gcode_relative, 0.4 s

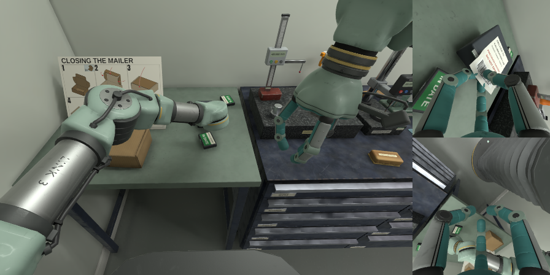R 354 -178 300, -13 18 -97, -25 94 21, 24, tips 0 -20 146, 17 10 147, -17 10 147. L 736 -38 77, 76 -1 -65, 65 0 76, 12, tips 0 13 147, 13 -7 147, -12 -7 147. Base. Camera 109 -4 571, 72 -1 -69, -2 -100 0

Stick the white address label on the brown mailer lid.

T2 G91 G1 X-0.1 Y-0.3 Z1.0 A0.0 B0.0 C0.0 S0.0
T2 M100 (thumb) 0.0 -7.2 -4.1
T2 M100 (index) -8.4 5.3 -5.2
T2 M100 (middle) 9.2 5.2 -5.2
